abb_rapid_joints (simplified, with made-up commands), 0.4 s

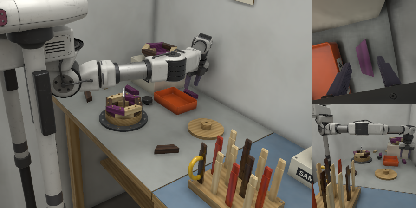R joints 24 90 -93 58 -78 82 -57, 899 107 920, -1 21 -98, 100 0 -1, 50. Torso joints 668. Base. Camera -135 -939 1587, 55 69 -47, 80 -60 5
MoveAbsJ [23.8,90.4,-92.6,58.0,-78.0,81.7,-56.7], v10, fine, tool0;
g_MoveTo 50.2;
Set_torso [668.4];
Set_base [0.0,0.0,0.0];

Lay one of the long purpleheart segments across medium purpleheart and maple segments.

MoveAbsJ [23.8,88.5,-93.6,58.4,-79.4,79.4,-57.2], v80, fine, tool0;
